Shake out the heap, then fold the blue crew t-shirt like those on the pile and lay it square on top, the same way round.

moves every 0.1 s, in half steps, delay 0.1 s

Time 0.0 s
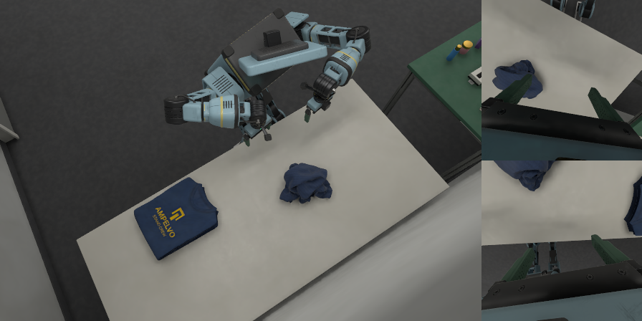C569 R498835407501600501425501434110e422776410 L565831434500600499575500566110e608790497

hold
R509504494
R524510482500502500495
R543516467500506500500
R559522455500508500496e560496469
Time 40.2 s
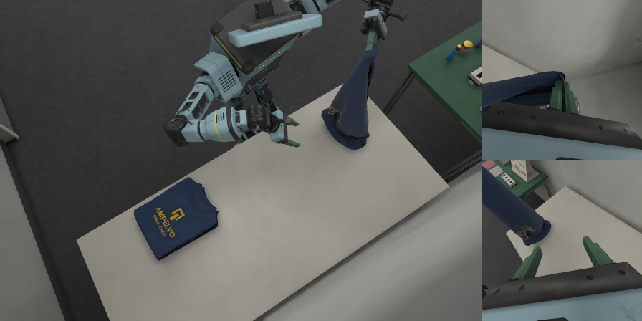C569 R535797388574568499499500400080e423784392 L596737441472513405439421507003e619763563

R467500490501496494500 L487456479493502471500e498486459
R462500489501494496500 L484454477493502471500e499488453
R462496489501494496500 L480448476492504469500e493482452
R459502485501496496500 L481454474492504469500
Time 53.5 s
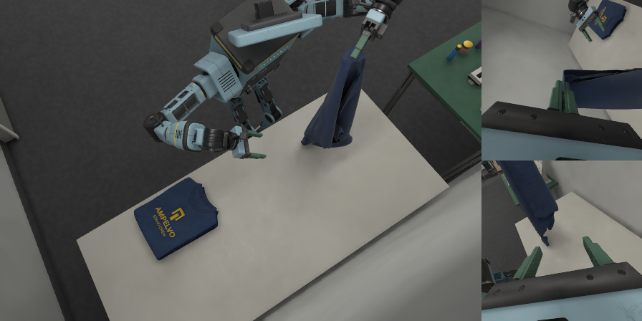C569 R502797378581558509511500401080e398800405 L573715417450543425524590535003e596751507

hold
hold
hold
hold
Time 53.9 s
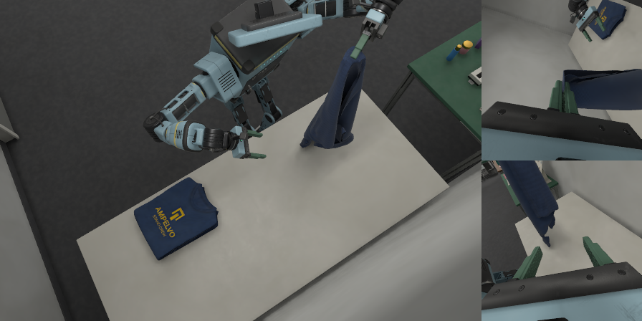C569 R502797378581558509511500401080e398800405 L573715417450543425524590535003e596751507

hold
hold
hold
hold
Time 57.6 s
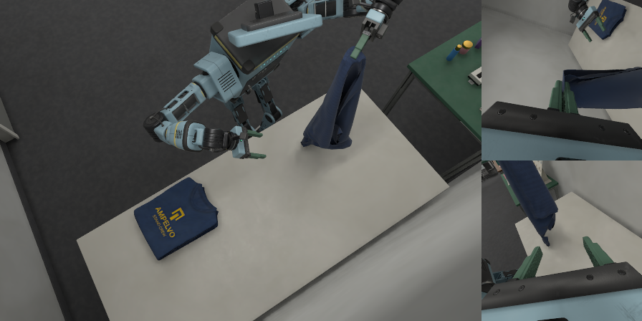C569 R502797378581558509511500401080e398800405 L573715417450543425524590535003e596751507

hold
hold
hold
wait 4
L501500498500496500500
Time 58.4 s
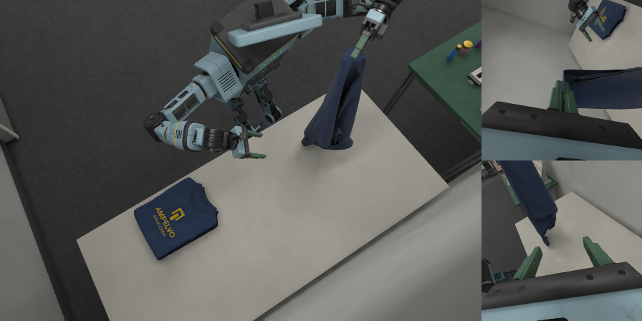C569 R502797378581558509511500401080e398800405 L573715417450543425524590535003e596751507

L503500495500490500500
L507498494498484499500
L511496493498480499500e509492520
L512498491498478500500e507490519
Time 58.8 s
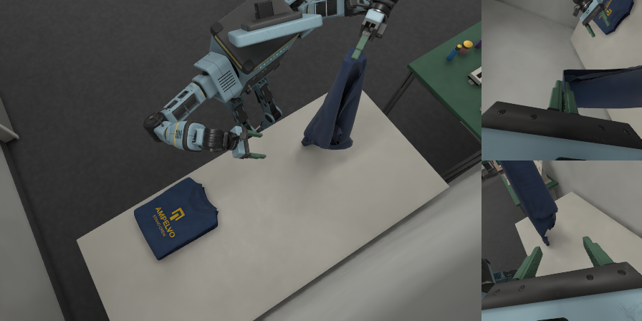C569 R502797378581558509511500401080e398800405 L575715415459542419520591537003e597750510

L512498491498478500500e504492517
L512502489498478500500
L510498491498480500500
R500500500 L510498491500480500500
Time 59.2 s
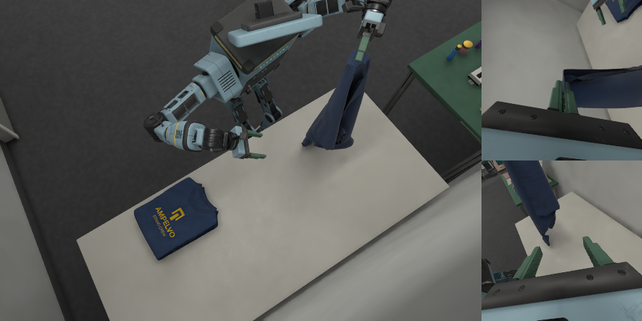C569 R502797378581558509511500401080e398800405 L577715413472541413513591539003e598749513

L510498491498478500500
L510498491498478499500
L513498493498478499500
L511498493500478500500
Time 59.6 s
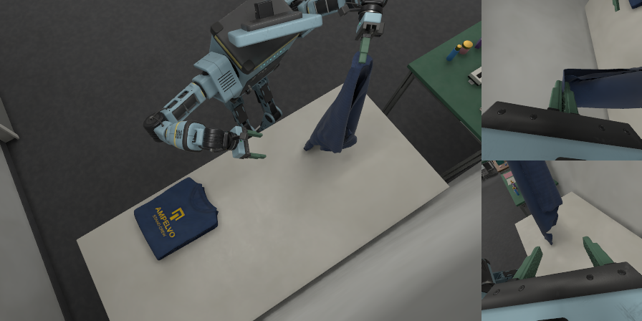C569 R502797378581558509511500401080e398800405 L580714411487540409507592539003e597746515

L512498491500478500500
L510498491498478500500
L511498493498478500500
L513498495498478500500
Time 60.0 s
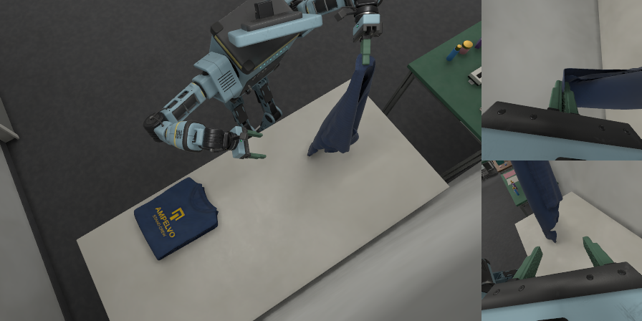C569 R502797378581558509511500401080e398800405 L582714409502539408500592539003e594744516

L513498493498478499500
L511498493498478499500
L511498493500478500500
L511498493500478500500
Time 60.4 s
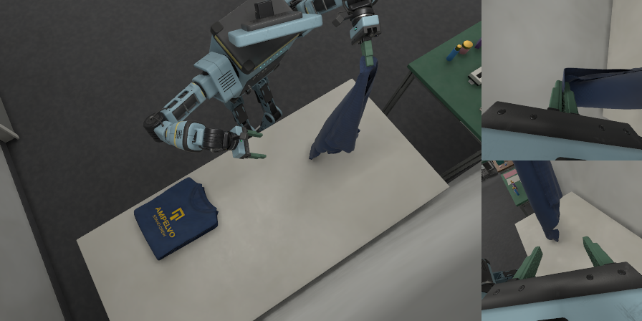C569 R502797378581558509511500401080e398800405 L585714408517538409494592538003e590741516

L511500493498478500500e485496487
L509498496498480500500
L509498496498484500500
L507498496500488498500
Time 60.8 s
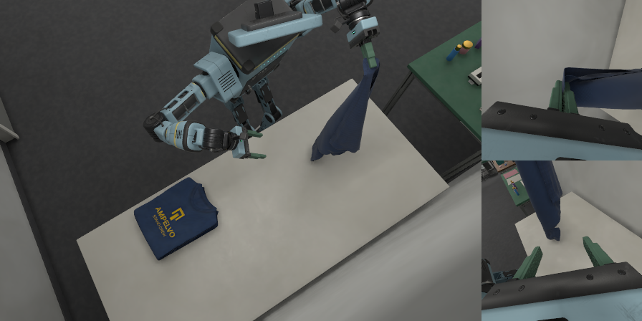C569 R502797378581558509511500401080e398800405 L587713407530538412488593535003e587740514

L504500499500490498500e493502489
L502498500
hold
hold
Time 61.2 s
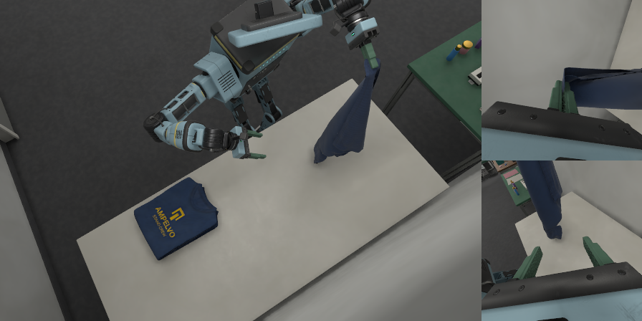C569 R502797378581558509511500401080e398800405 L588713406534537414487593535003e586740512

hold
hold
hold
hold
R500502498
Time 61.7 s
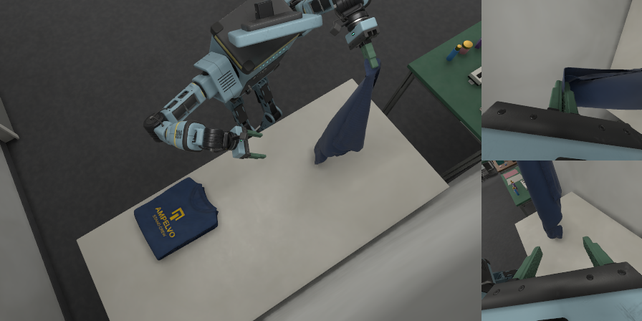C569 R502797378581558509511500401080e398800405 L587713406534537414487593535003e586740512

R499504496500502500500
R500508492500506500500
R500510490500508500500
R499512488500508502500
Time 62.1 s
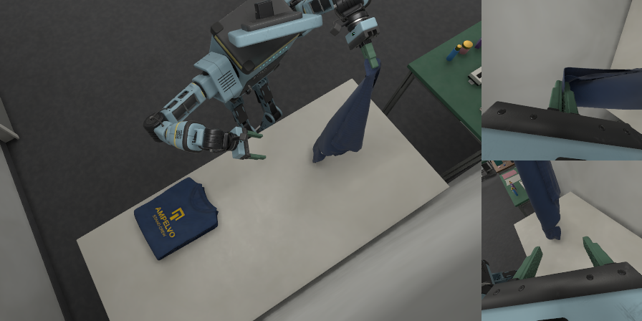C569 R502798377581558507509499400080e397801405 L588713406534537414487593535003e586740512

R498514484500510502500
R500518482498512500500
R499520480498512500500
R499522478498512500500
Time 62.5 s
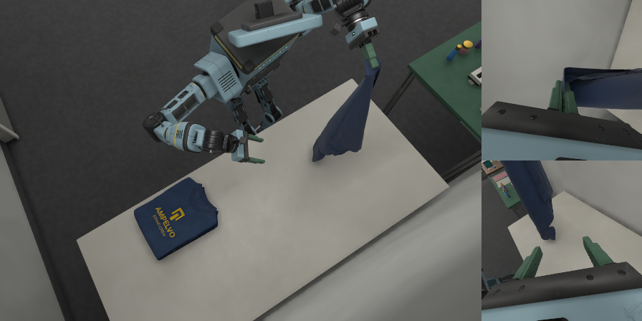C569 R502802374581559500501499400080e396802406 L588713406534537414487593535003e586740512

R496524476500514500500
R498526476500516498500
R499528478498516499500
R501528477498516499500
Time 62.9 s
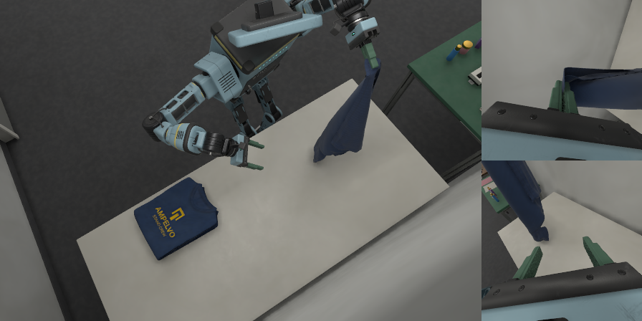C569 R502808368581558491490498401080e395803407 L588713406534537414487593535003e586740512

R501528477500516498500e493510506
R501530479499514496500e493512506
R504532481497514497500e499528502 Le501502498
R508530484497514495500e502528501
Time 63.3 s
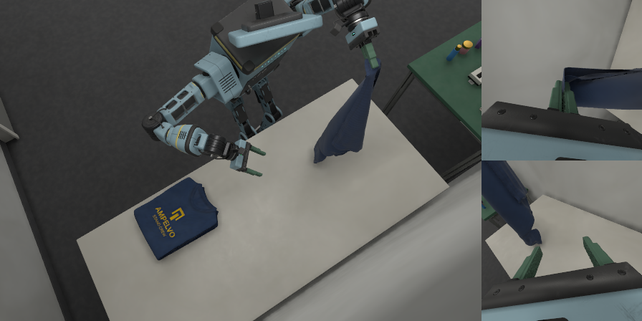C569 R502814364580557481479498402080e394806408 L588713406534537414487593535003e586741512

R515534484498514492500e502534501
R521546487498514492500e504538499
R526546490498512490500e507538496
R530540497497510488500e507536496
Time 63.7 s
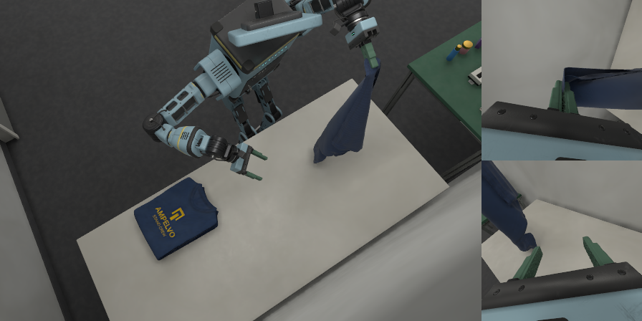C569 R505820361581553474471498404080e394812408 L587713407534537414487593535003e586740512

R526530504500506490500e509528496
R527522508500502490500e507524496
R530520513497500488500e509524496
R535518518497500488500e513522493
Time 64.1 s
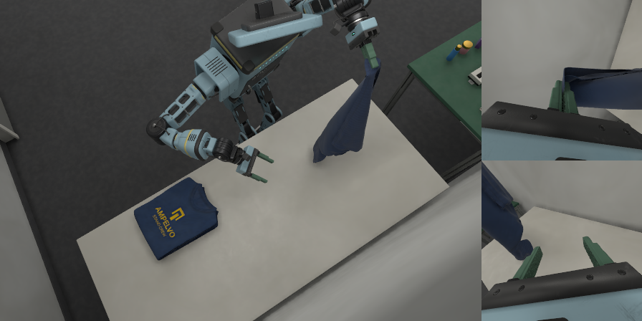C569 R512826362584545471468499405080e396817407 L587713407534537414487593535003e586741512

R538514522497498488500e515522492 L500500500
R539512526499496488500e513524493
R538512530499494488500e517522492
R539510534497492488500e516516490
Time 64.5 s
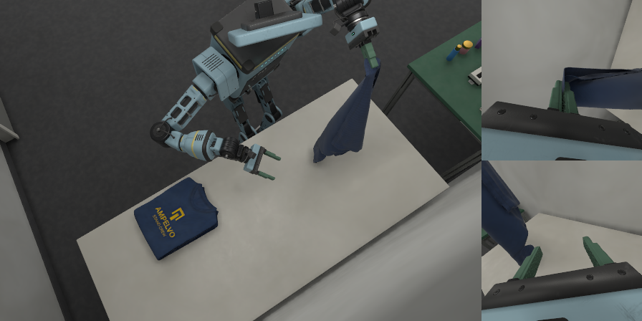C569 R521829368589537472470500405080e400822405 L587713407534537414487593535003e586740512

R538504536497492488500e516514490
R536504539500490490500e516512490
R534500539500490490500e518510489
R532500540498490490500e516508490
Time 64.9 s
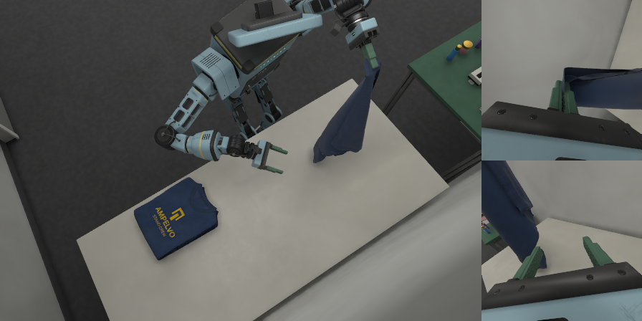C569 R529830376593529478477501403080e403825403 L587713407534537414487593535003e586740512

R531502542498488492500e516504488
R528498539498490492500e514500488
R525498535500490492500e514502490
R521498536501490494500e513504493
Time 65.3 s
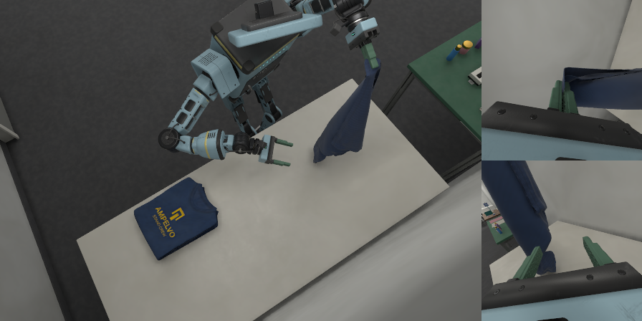C569 R536830385596523485484501401080e407826401 L588713406534537414487593535003e586741512

R518500533499490494500e511502493
R515500529499492494500e511502493
R511500522499494496500e509500494
R509498518500494498500e507500496
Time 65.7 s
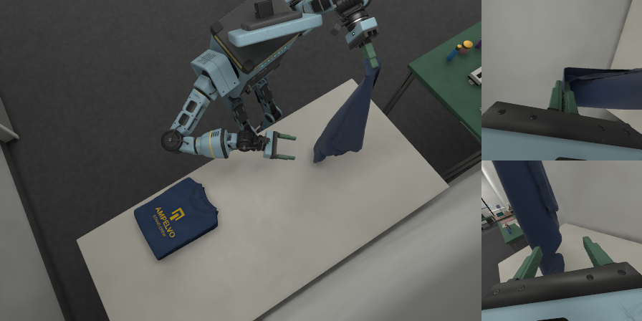C569 R540830392598518491491500400080e409827399 L588714406534537414487593535003e586741512

R506498515500496498500e505498497
R504500509
R503500503
hold
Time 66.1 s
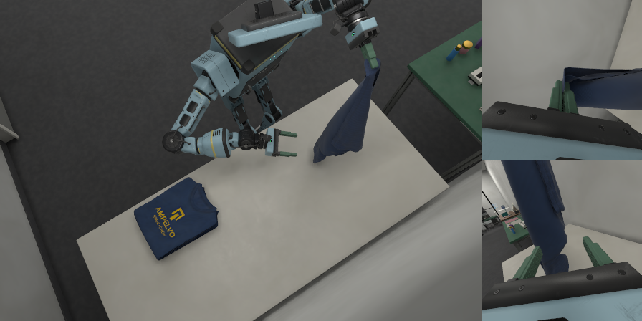C569 R542829394598517493493500400080e410827399 L588714406534537414487593535003e586741512

hold
hold
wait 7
R510508489499500494497
R523518476499500486500
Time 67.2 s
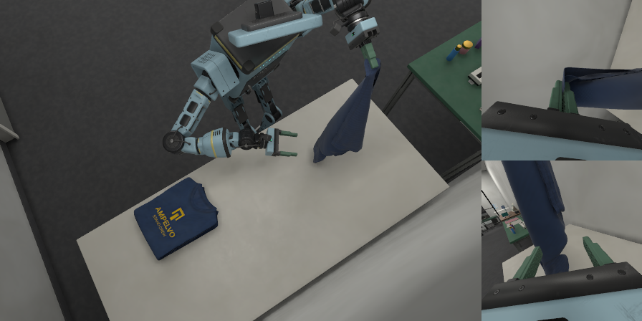C569 R542829394598517493493500400080e411828398 L587713406534537414487593535003e586741512

R539524464499502480495
R547528458498502474492
R552526459497502472500
R551522465497504472496
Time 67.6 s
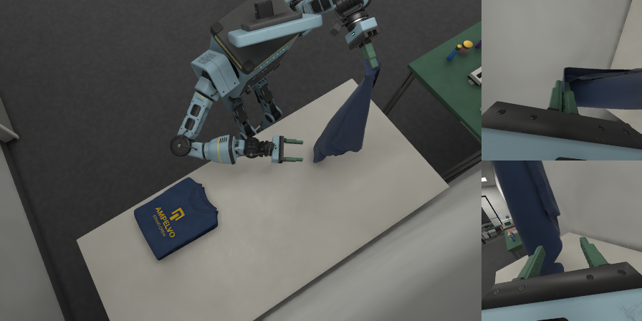C569 R551835386600500493493500400069e420841399 L588713406534537414487593535003e586741512

R551516471497504472500
R549512474497504472495
R548506476497504472500
R545502483497504472500
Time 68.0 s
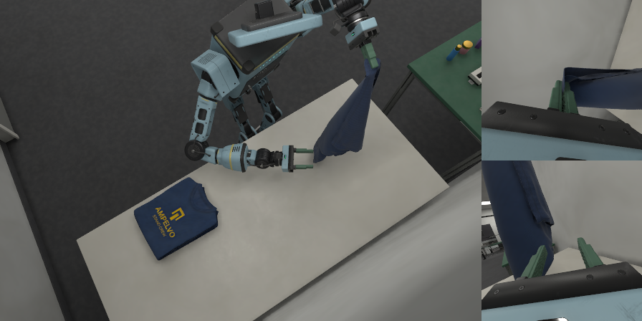C569 R563838380597479491490500400060e434855402 L587713407534537414487593535003e586741512

R545496489497504470500
R546490493496504468500
R548486501496504468500
R549484509497504470500
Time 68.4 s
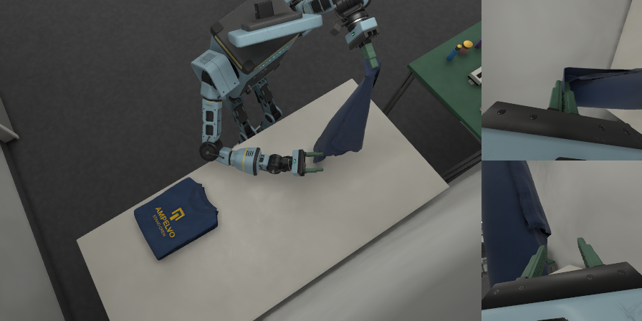C569 R573837379590457490488499401060e451863406 L587713406534537414487593535003e586741512

R544486512498504476500
R536486514498504484500
R529490516500502492500
R521492511
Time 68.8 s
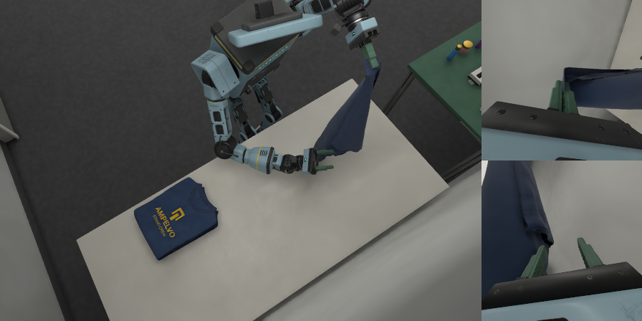C569 R582833382581443489486499401060e463867411 L588713406534537414487593535003e586741512

R512496505
hold
hold
hold
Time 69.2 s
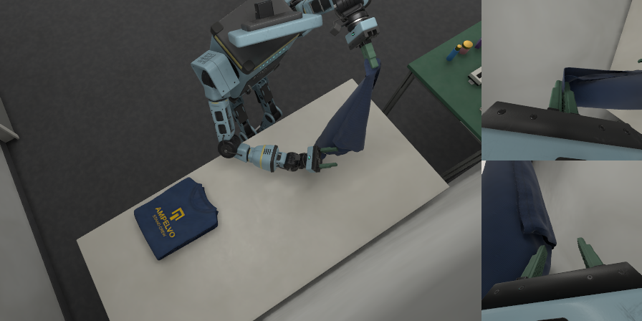C569 R585833383581442488486500401060e465867412 L588713406534537414487593535003e586741512

hold
hold
hold
hold
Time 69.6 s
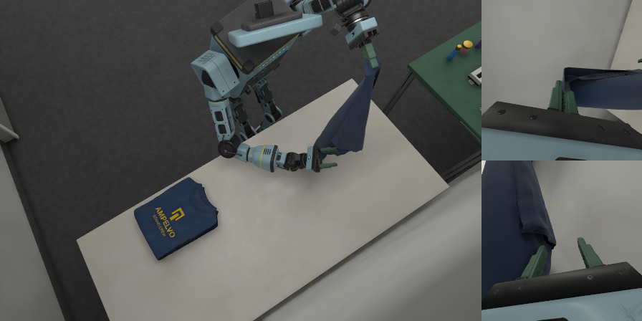C569 R585833383581443488486500401060e465867411 L588713406534537414487593535003e586741512

hold
hold
hold
hold
hold
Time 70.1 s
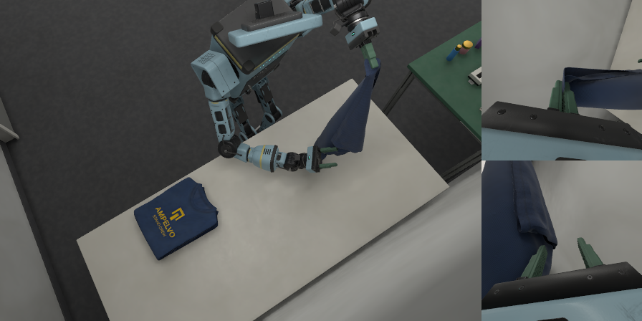C569 R585833383581443488486500401060e465867411 L588713406534537414487593535003e586741512

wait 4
R504496501
R511494502
R515488501
R513484501
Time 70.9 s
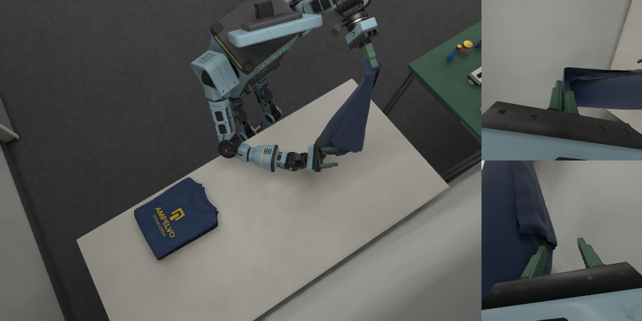C569 R586832383581443488486500401060e467867411 L587713406534537414487593535003e586741512

R509478502
R503478503
R500476502
R498474500
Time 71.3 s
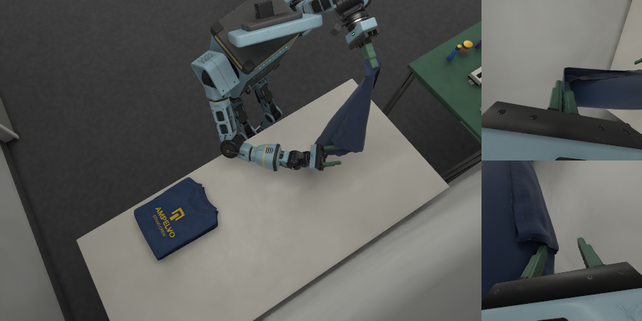C569 R588827384581443488486500401060e468866411 L588713406534537414487593535003e586741512

R496474501
R492478500
R486480501
R484482500
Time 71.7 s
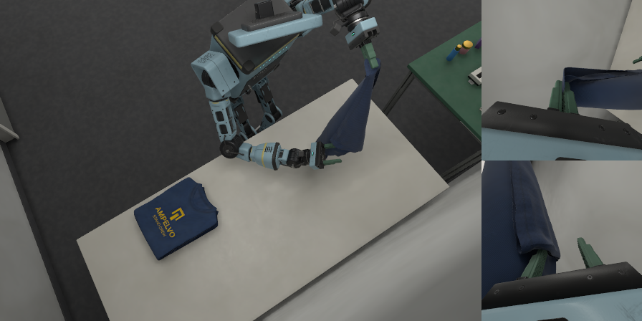C569 R586822384581443488486500401060e467866410 L588713406534537414487593535003e586741512

R484484500
R485488499
R488494501
R492496500
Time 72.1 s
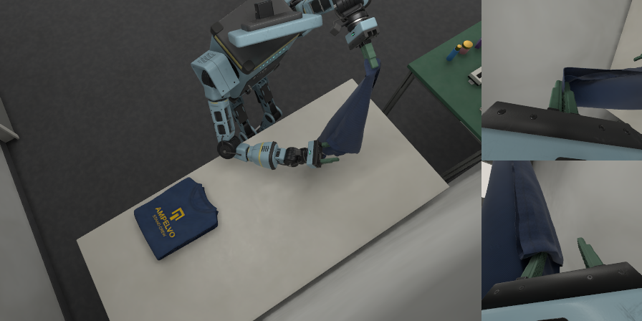C569 R583819383581443488486500401060e464866410 L587713406534537414487593535003e586741512

R496496499
R498498499
hold
hold
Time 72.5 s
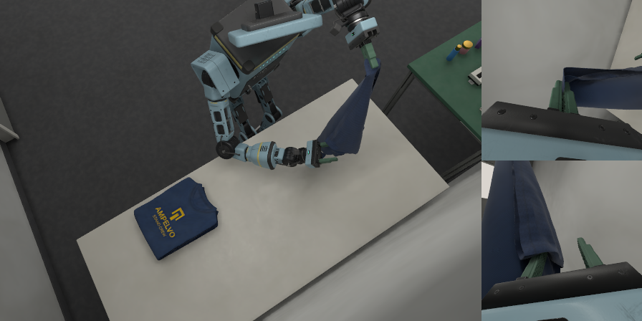C569 R582818383581443488486500401060e463866410 L588713406534537414487593535003e586741512

hold
hold
hold
hold
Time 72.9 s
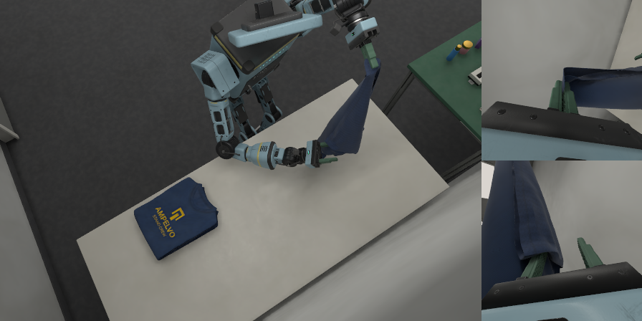C569 R582818383581443488486500401060e463866410 L588713406534537414487593535003e586741512

hold
hold
hold
hold
hold
